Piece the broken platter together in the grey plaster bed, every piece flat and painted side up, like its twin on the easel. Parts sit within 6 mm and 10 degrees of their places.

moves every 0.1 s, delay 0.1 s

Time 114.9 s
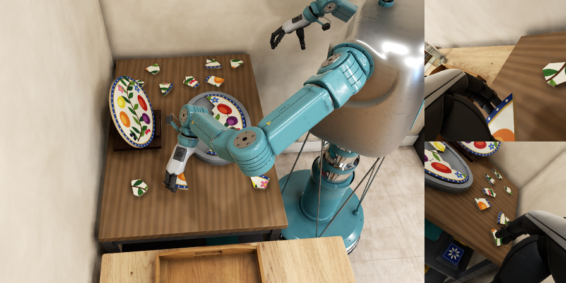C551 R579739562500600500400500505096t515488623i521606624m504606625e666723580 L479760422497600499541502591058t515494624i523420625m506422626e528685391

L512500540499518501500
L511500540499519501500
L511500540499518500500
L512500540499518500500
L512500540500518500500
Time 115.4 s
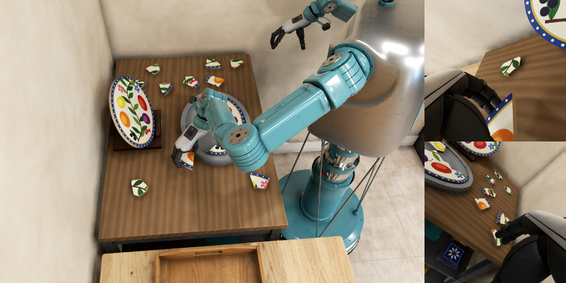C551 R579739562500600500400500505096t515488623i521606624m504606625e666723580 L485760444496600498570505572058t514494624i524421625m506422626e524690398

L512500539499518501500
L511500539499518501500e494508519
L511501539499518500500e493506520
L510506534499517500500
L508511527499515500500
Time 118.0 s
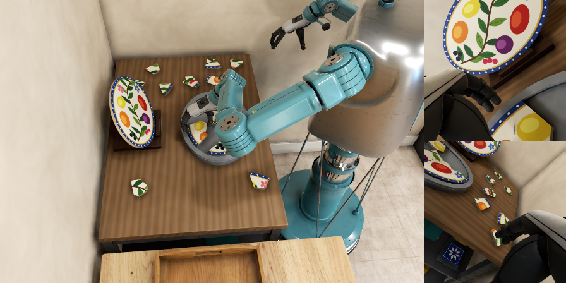C551 R579739562500600500400500505096t515488623i521606624m504606625e665723580 L491760481494600497596506526077t514502624i524410625m506410626e520697417

L494498555500514499500t501504500e494503539
L494499554500514498500t501499500e497502539
L494500554500514498500e499501539
L494500554501514499500e501500540
L494500554501514499500e503499540
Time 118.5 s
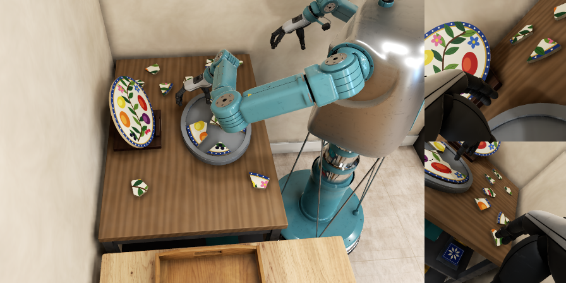C551 R579739562500600500400500505096t515488623i521606624m504606625e665723580 L487760510497600498600503501088t515505624i524402625m506402626e518698439

L494500554501514499500e505497541
L495500554501514499500e507496542
L494501555501514499500
L494504552501513499500
L496512542502512499500
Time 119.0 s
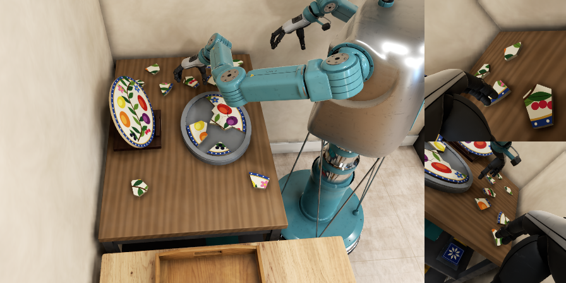C551 R579739562500600500400500505096t515488623i521606624m504606625e665723580 L484761539499600499597500475088t515505624i524402625m506402626e523696463

L497519529502510499500
L498515514501506500500
L499506504
hold
hold
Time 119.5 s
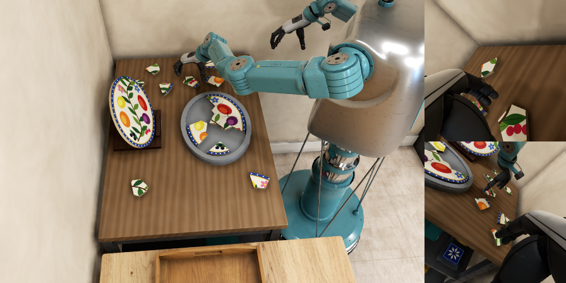C551 R579739562500600500400500505096t515488623i521606624m504606625e665723580 L483766547500600500594500466088t515505624i524402625m506402626e528697471

L500501500
hold
L500506500t500494500i500505500m500504500
L500516499
L500520499t500494500i500505500m500505500
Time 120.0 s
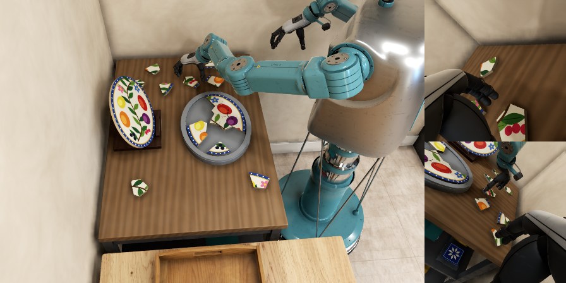C551 R579739562500600500400500505096t515488623i521606624m504606625e666723580 L483768547500600500594500466082t516501624i524405625m506404626e528698472

L500516500t499494500i500505500m500505500
L500509500t499494500i500505500m500505500
L500504500t500494500i500505500m500505500
L500501500t500495500i500505500m500505500
Lt500500501i500501500m500505500
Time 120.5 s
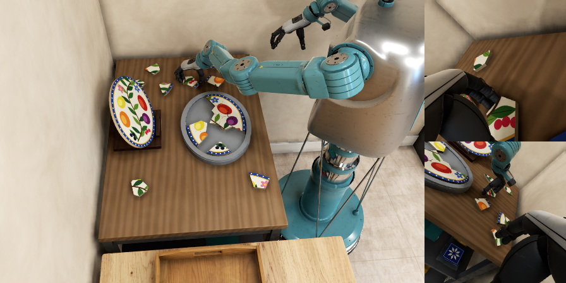C551 R579739562500600500400500505096t515488623i521606624m504606625e665723580 L483774547500600500594500466067t515494624i524411625m506411625e532700474

Lt500501500m500505500
Lm500505500
Lt500501500m500505500
Lm500505500
Lt500495500i500502500m500501499
Lt501490500i500504500m500502499
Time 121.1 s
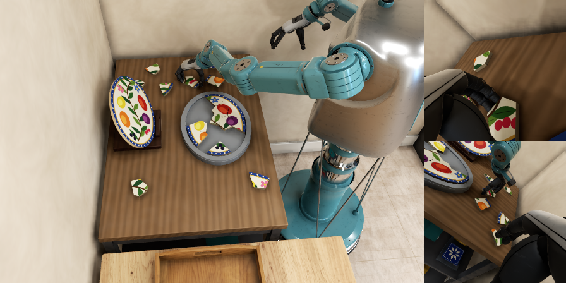C551 R579739562500600500400500505096t515488623i521606624m504606625e666723580 L483774547500600500594500466067t515496624i524412625m506417626e532700474

Lt501486500i500506500m500503499
Lt501489500m500504500
Lt500489500i499507500m500506500
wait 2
L500488500
L502476497500499500500
L508470485500497499500e476490471
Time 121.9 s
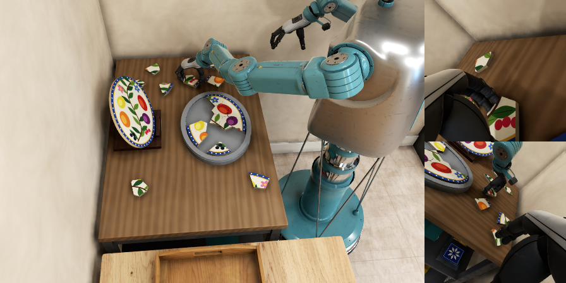C551 R579739562500600500400500505096t515488623i521606624m504606625e666723580 L483770547500600500594500466064t515494624i524413625m506417625e531700473

L516471472500495499500
L521479461500494499500
L525490455499494498500
L527497453499494498500
L527500453499494498500e493503458
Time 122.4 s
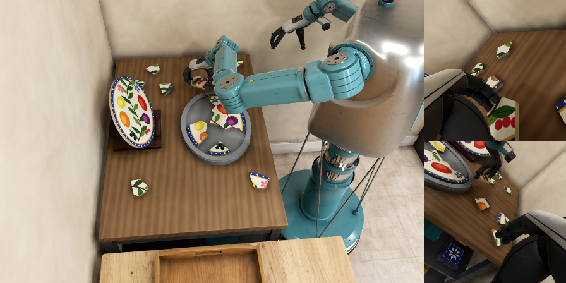C551 R579739562500600500400500505096t515488623i521606624m504606625e666723580 L495760527501600500597499476064t515494624i524413625m506417625e519699448

L526501453499494498500e495502460
L527501453499494498500e499502461
L527501453499494498500e501502462
L527501453499494498500e503501463
L527502452499494499500e504501464
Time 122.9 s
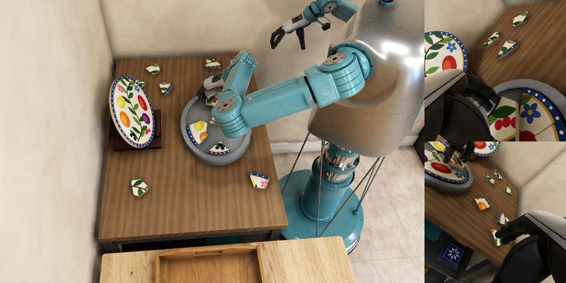C551 R579739562500600500400500505096t515488623i521606624m504606625e666723580 L508760504504600500599496486064t515494624i524413625m506417625e519700431

L527501453499493499500e505499465
L526501453499493498500
L526502455499494498500
L522507461499495499500
L517512471499496499500
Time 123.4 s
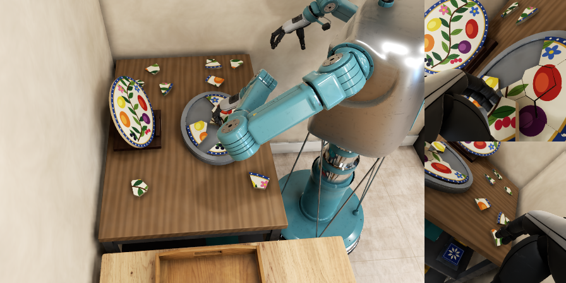C551 R579739562500600500400500505096t515488623i521606624m504606625e665723580 L524761478506600500600495498064t515494624i524413625m506417625e523699409

L509509484
hold
hold
hold
L500504501499500500500
L500507501
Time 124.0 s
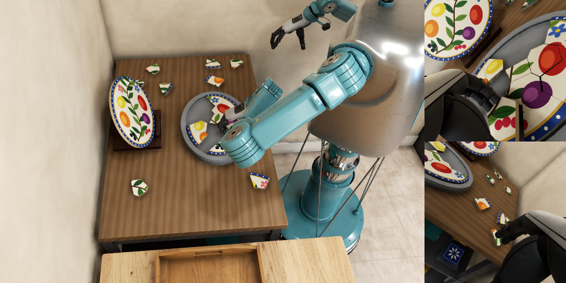C551 R579739562500600500400500505096t515488623i521606624m504606625e665723580 L526763474506600499600494500064t515494624i524413625m506417625e525700407

L500509500
L499508501
hold
L500501500
L500500500
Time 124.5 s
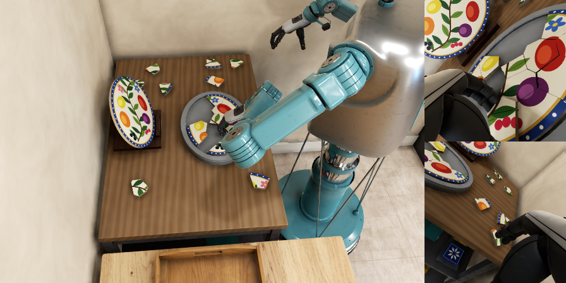C551 R579739562500600500400500505096t515488623i521606624m504606625e665723580 L526767474506600499600494500063t515494624i523413625m506417625e525701407

hold
Lt500491500i500504500m500504499
L500501500t500497500i500501500m500501500
L500502500t500501500i500499500m500499500
Lt500501500i500499500m500499500
L500498500t500502500i500498500m500498500
L500488501500501500500t500502500i500497500m500497500e495493501
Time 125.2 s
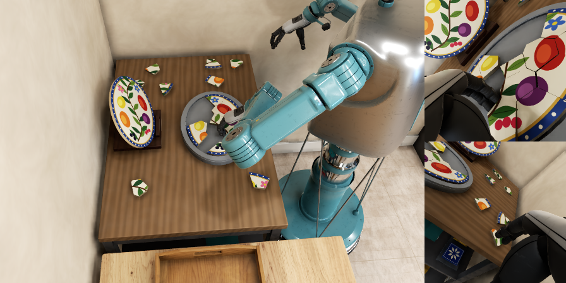C551 R579739562500600500400500505096t515488623i521606624m504606625e665723580 L526767474506600499600494500067t515495624i524412625m506415626e526702407

L498479506500503500500t500505500i500495500m500493500
L492481522500510500500m500492500
L486489538501516500500i500497500
L484495547501518501500
L486499549501518501500
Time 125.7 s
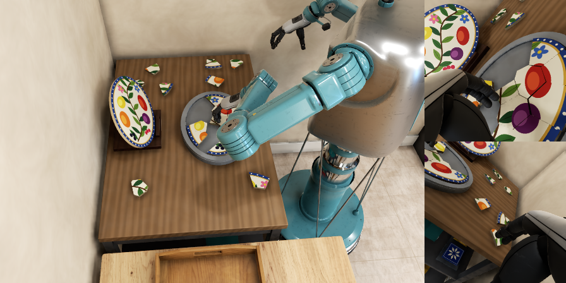C551 R579739562500600500400500505096t515488623i521606624m504606625e665723580 L521760488505600498598494480079t515500624i524406625m506407626e521699415

L489500550502518500500e492498531
L491500551502519500500
L492499551502519501500
L495500551502518501500
L498500551501518501500
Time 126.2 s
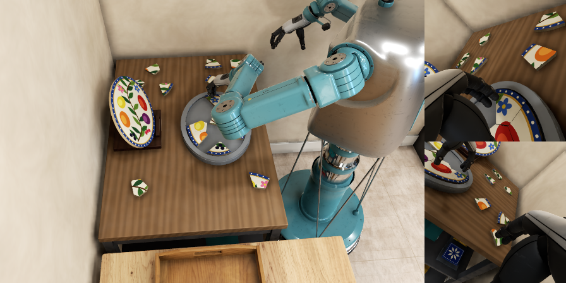C551 R579739562500600500400500505096t515488623i521606624m504606625e665723580 L516760516504600499585496448079t514500624i524406625m506406626e518699432

L500500551501519501500e500496537
L502500551502519501500e501495537
L504500551502518501500e504496538
L508500550501518501500e507496539
L510500550501518501500
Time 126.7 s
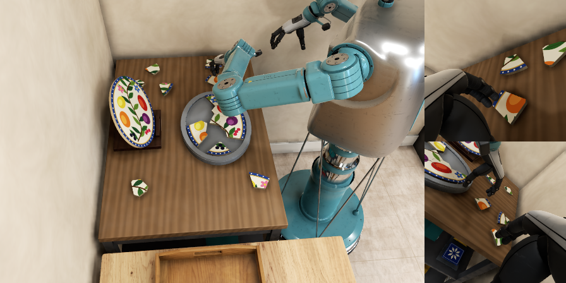C551 R579739562500600500400500505096t515488623i521606624m504606625e665723580 L517760544502600499562498422079t514500624i524406625m506406626e519696454

L512500550501518500500
L514500549501519500500
L516502548501519501500
L517504546501518501500
L515512537501516501500
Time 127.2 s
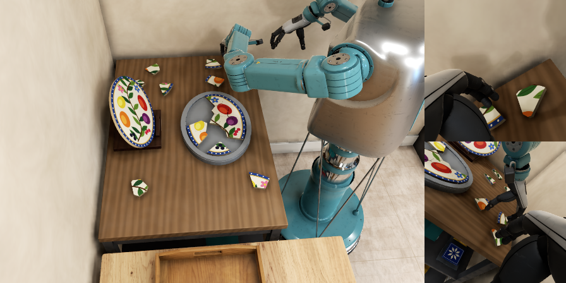C551 R579739562500600500400500505096t515488623i521606624m504606625e665723580 L524761570501600499532499405079t514500624i524406625m506406626e530694477

L511519525501513501500
L506516512501508501500
L502506504
hold
hold
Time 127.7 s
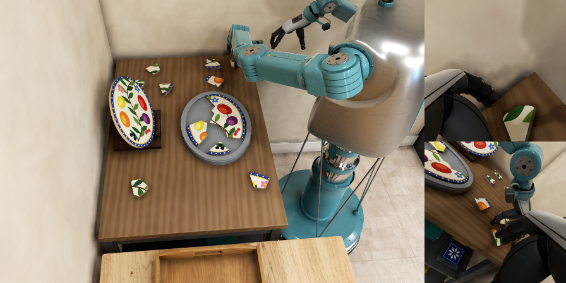C551 R579739562500600500400500505096t515488623i521606624m504606625e665723580 L527766577500600500519500402079t515500624i524406625m506406626e538696485

L500511499t501498500i500503500m500503500
L500520499t501495500i500505500m500505500
L500520500i500506500
L500514500t500495500i500506500m500505500
Lt500495500i500506500m500505500
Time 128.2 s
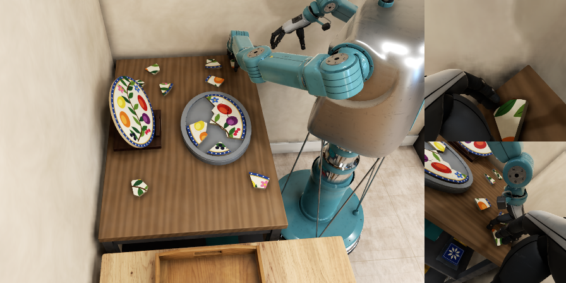C551 R579739562500600500400500505096t515488623i521606624m504606625e665723580 L527773577500600500519500402069t515496624i524413625m506412626e543699487

L500502500t500495500i500505500m500505500
Lt500496500i500505500m500505500
Lt500496500i500505500m500505500
L500501499t500496500i500505500m500505500
Lt500496500i500505500m500505500
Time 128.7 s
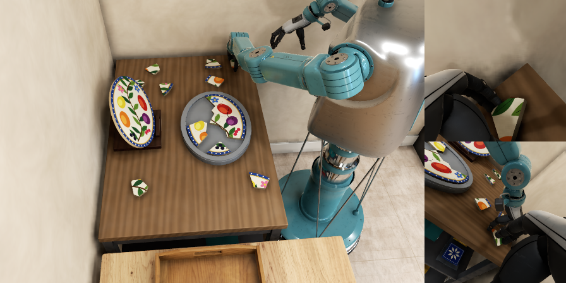C551 R579739562500600500400500505096t515488623i521606624m504606625e665723580 L527774577500600500519500402055t515489624i524420625m506418625e543700487

Lt500501500i501500500m500505500
Lt500501500i500499500m500505500
Lm500505500
Lm500505500
Lt500496500i500502500m500501500
Lt500492500i500504500m500502499
Lt500488499i500505500m500504499
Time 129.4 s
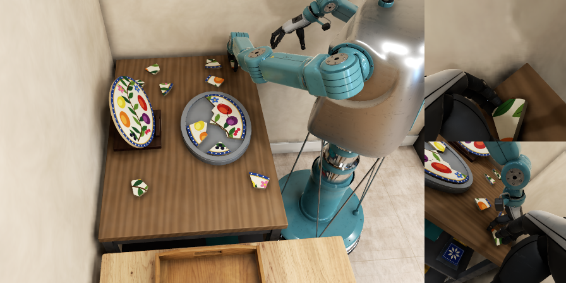C551 R579739562500600500400500505096t515488623i521606624m504606625e665723580 L527774577500600500519500402053t515490624i524421625m506423625e543700487

hold
Lt500488499i499506499m500506499
Lm500507499
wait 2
L500488500
L499476497500501500500e478487489
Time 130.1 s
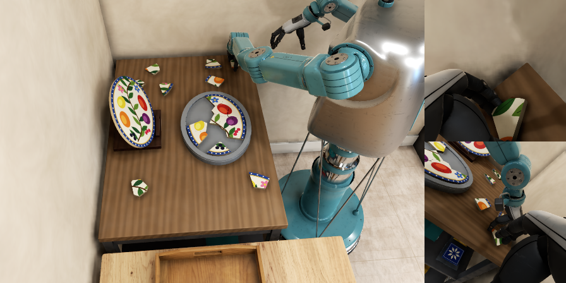C551 R579739562500600500400500505096t515488623i521606624m504606625e665723580 L527773577500600500519500402050t515488624i524422625m506424625e543700487

L495469484501502500500
L491471467502503500500
L488480455502503500500
L487489449502503500500
L487496447502504500500
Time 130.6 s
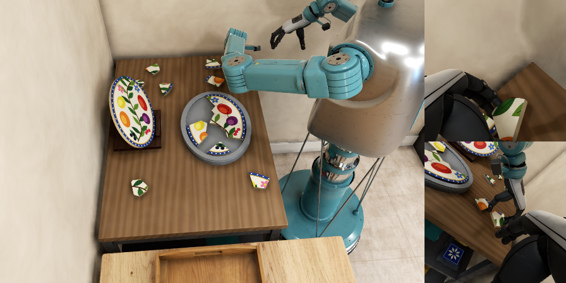C551 R579739562500600500400500505096t515488623i521606624m504606625e665723580 L523760559498600503515504401050t515488624i524422625m506424626e522694464

L486499446501504500500e479495445
L486500445501504500500e484493446
L485500445502504500500e488492446
L486501446502503500500e492491447
L486500447502503500500
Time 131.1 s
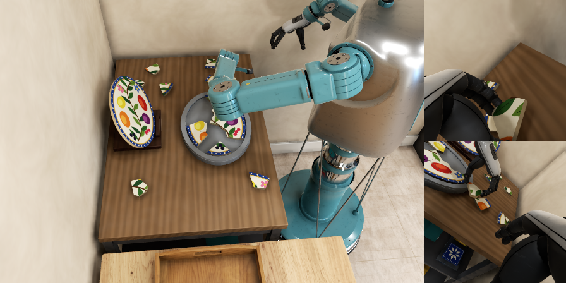C551 R579739562500600500400500505096t515488623i521606624m504606625e666723580 L516760533498600507508507401050t515488624i524422625m506424626e515692440

L486500447501504501500
L486500446501504501500
L486500446502503500500
L485500447502503500500
L486501447501504501500
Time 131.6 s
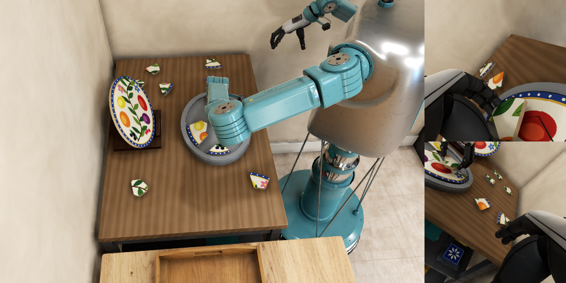C551 R579739562500600500400500505096t515488623i521606624m504606625e665723580 L508760501497599511502511401050t515488624i524422625m506424626e517683408

L486501448501504501500
L488505454501503501500
L491509463501503501500
L494507479
L498503493
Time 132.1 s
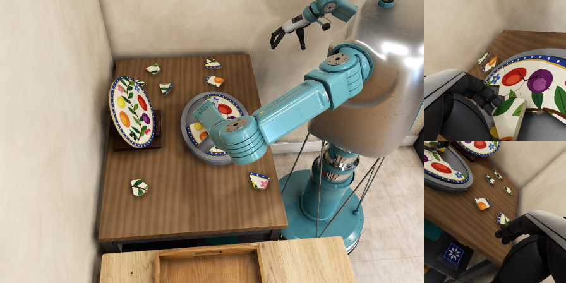C551 R579739562500600500400500505096t515488623i521606624m504606625e665723580 L503762480496599513496513401050t515488624i524422625m506424626e524679393

hold
L500500500
hold
hold
L500503500
L500507500501500501500
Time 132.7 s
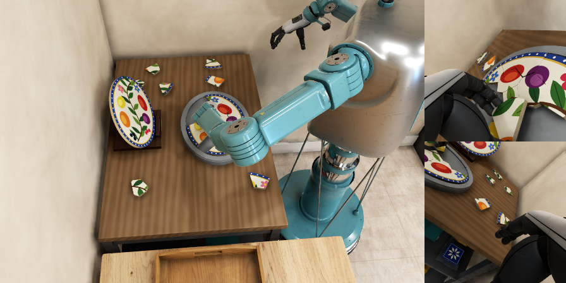C551 R579739562500600500400500505096t515488623i521606624m504606625e665723580 L503763479496599513496513401050t515488624i524422625m506424626e524680394

L500509499
L500509499
L499506499
hold
L500500500
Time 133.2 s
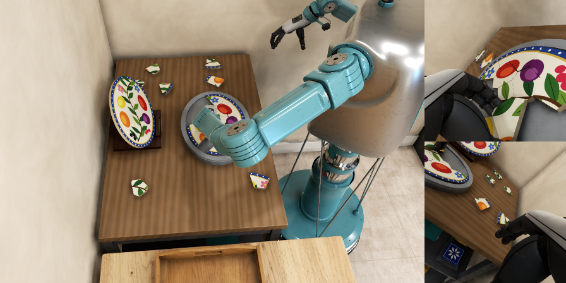C551 R579739562500600500400500505096t515488623i521606624m504606625e665723580 L503766479495599514496514401050t515488624i524422625m506424626e524682394

hold
Lt501491500i500504500m500505499
L500501500t500496500i500502500m500502500
Lt500501500i500499500m500499500
L500501500i500499500m500499500
L500499500500499500500t500501500i500498500m500498500
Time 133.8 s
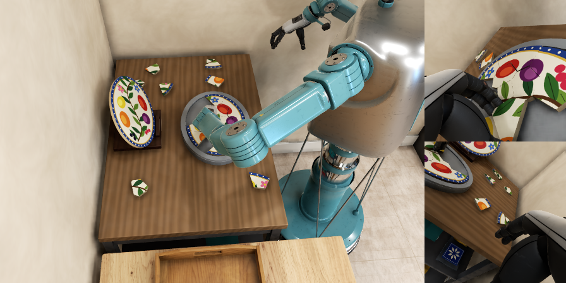C551 R579739562500600500400500505096t515488623i521606624m504606625e665723580 L503767479495599514496514401053t515490625i524421625m506423626e524682394

L500490502500498500500t500502500i500497500m500498500
L500479506499496499500t500505500i500495500m500494500e496484500
L501482515499493498500t500509500i500490500m500487500
L502492524499491498500t500513500i500486500m500483500e491497514
L503498530499489498500t500509500i500488500e493510517
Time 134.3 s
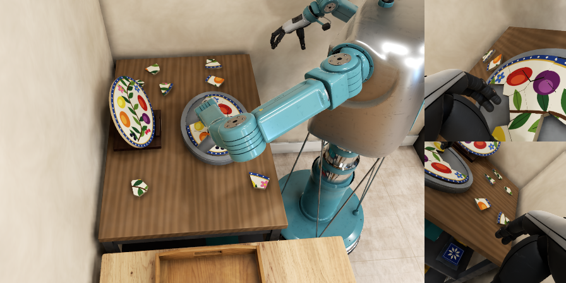C551 R579739562500600500400500505096t515488623i521606624m504606625e665723580 L503760485495599512505513401074t515499625i524410626m506410626e521678397

L503499536498486497500e494520520
L503499544498483497500
L502499549499481498500
L502499551499480498500
L502499551498480498500
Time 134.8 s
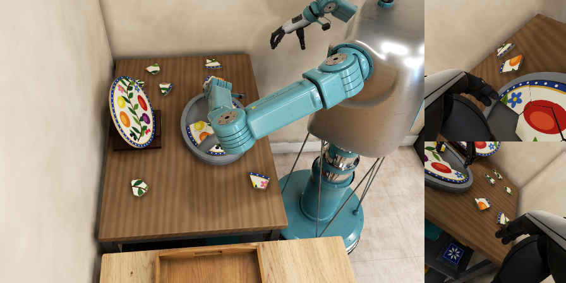C551 R579739562500600500400500505096t515488623i521606624m504606625e665723580 L504760508497600508536508407086t515504625i524403626m506403626e518691413

L503499551498480498500
L503500550498480498500
L503501550498481498500e506515558
L504501550498481499500e509510561
L504502550498481499500
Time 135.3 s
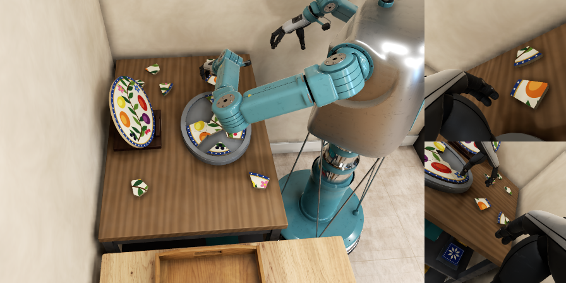C551 R579739562500600500400500505096t515488623i521606624m504606625e665723580 L506760535500600503567503426086t515504625i524403626m506403626e520701443

L503509544498482499500
L502518534498484500500
L501518520498489500500
L500509508499495500500
hold
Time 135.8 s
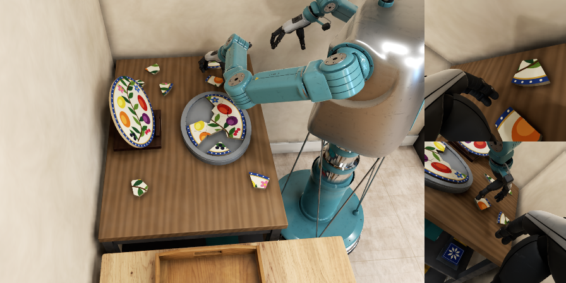C551 R579739562500600500400500505096t515488623i521606624m504606625e665723580 L507766551501600500583499444086t515504625i524403626m506403626e528704463

hold
hold
hold
L500510499t500498500i500503500m500502500
L500520499t500496500i500505500m500504500
L501520500
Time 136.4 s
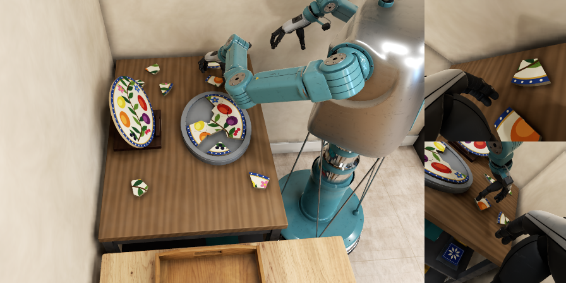C551 R579739562500600500400500505096t515488623i521606624m504606625e665723580 L507769550501600500583499444083t515503625i524405626m506404626e530706464

L501513500t500496500i500504500m500504500
L500506500500500501500t500497500i500505500m500504500
Lt500497500m500504500
L500501500t500497500i500504500m500505500
Lt500497500i500505500m500505500
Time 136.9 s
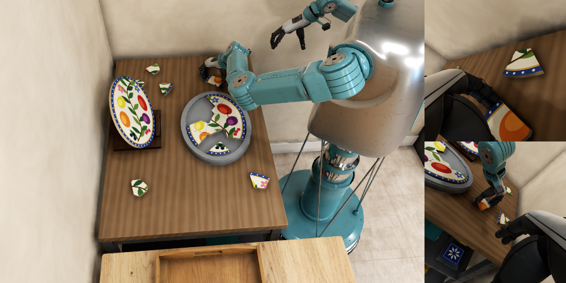C551 R579739562500600500400500505096t515488623i521606624m504606625e665723580 L507774550500600500583500444070t515497625i524413625m506411626e531708465

Lt500497500m500505500
Lt500501500i500499500m500505500
Li500499500m500505500
Lm500505500
Lm500501500
Lt500496500i500502500m500502499
Lt500491500i499504500m500503499
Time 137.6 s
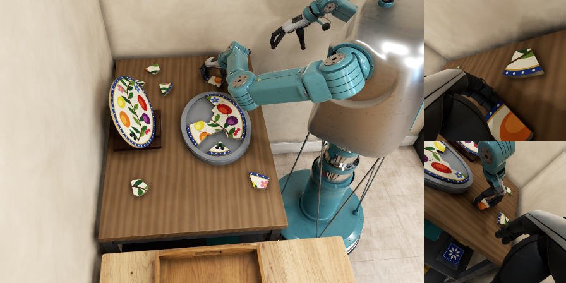C551 R579739562500600500400500505096t515488623i521606624m504606625e665723580 L507774550500600500583500444065t515495625i524415625m506416625e531708465

Lt500489500i499505500m500505499
hold
Lt500490500i500506500m500507499
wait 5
L500488499500499500500
L500476497500496500500e491491496
L498470487500490500500e488490490
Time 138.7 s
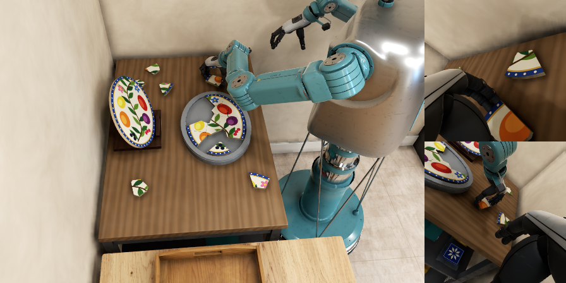C551 R579739562500600500400500505096t515488623i521606624m504606625e665723580 L507769550500600500584500446064t515495625i524416626m506417625e529706464

L498472475499485500500e488494484
L497480465499482500500e490500478
L496489459499481501500e492503475
L496496456499481501500e494505473
L496499456499481501500e496505473
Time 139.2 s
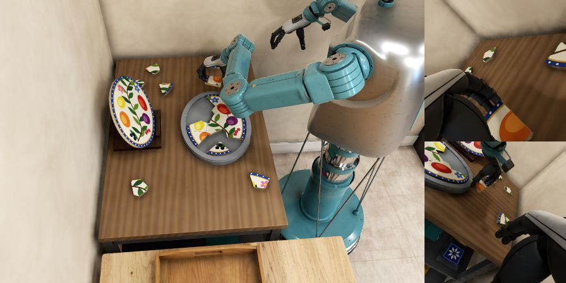C551 R579739562500600500400500505096t515488623i521606624m504606625e665723580 L506760534499600499596501472064t515495625i524416626m506417625e525705455

L496500456499481501500
L497500456499482501500
L497501456499482500500
L496501456500481500500
L496500456499481501500e500502474
